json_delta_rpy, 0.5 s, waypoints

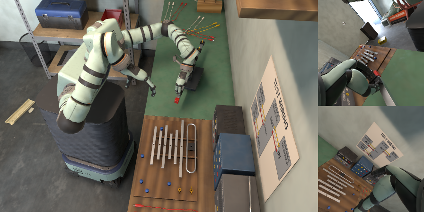R 483 -265 455, 0 0 -100, 100 0 0, 81, tips 13 -10 103, 18 89 104, 3 90 105. L 551 87 118, 0 -3 -100, 4 100 -3, 17, tips 12 -24 104, 18 -52 105, 4 -53 105. Base. Camera 750 -877 1134, -20 62 -76, 95 30 -1

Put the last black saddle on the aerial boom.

{"right": {"position": {"x": 0.1, "y": 0.0, "z": 0.0}, "rotation": {"roll": -0.1, "pitch": -0.1, "yaw": 0.1}, "thumb": {"thumb_x": 0.0, "thumb_y": 0.1, "thumb_z": 0.0}, "index": {"index_x": 0.0, "index_y": -0.1, "index_z": 0.0}}, "left": {"position": {"x": 0.2, "y": -0.5, "z": -11.7}, "rotation": {"roll": 0.4, "pitch": 0.0, "yaw": 0.4}, "grip": 0.02, "thumb": {"thumb_x": 2.3, "thumb_y": -19.8, "thumb_z": -6.6}, "index": {"index_x": -1.1, "index_y": 13.7, "index_z": -5.1}, "middle": {"middle_x": -0.4, "middle_y": 8.1, "middle_z": -3.3}}, "base": {"forward": -0.2, "left": 0.9, "turn_left": 0.0}}
